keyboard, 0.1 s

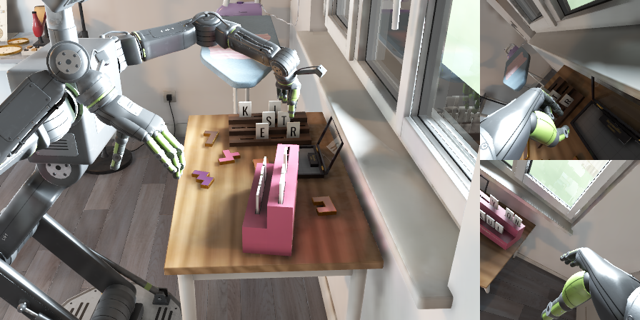R -177 448 807, 0 100 0, 100 0 -10, 96, tips 15 -12 123, 21 106 124, 4 106 125, -13 107 122, -28 104 102. L 154 650 1504, -1 100 0, -22 -1 -98, 11, tips 15 -28 124, 15 -65 125, 6 -44 74, -10 -40 66, -22 -39 59. Base. Camera 812, -1 48 88, 100 2 0

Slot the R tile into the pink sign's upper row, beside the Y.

L> d4 f9 w24 q4
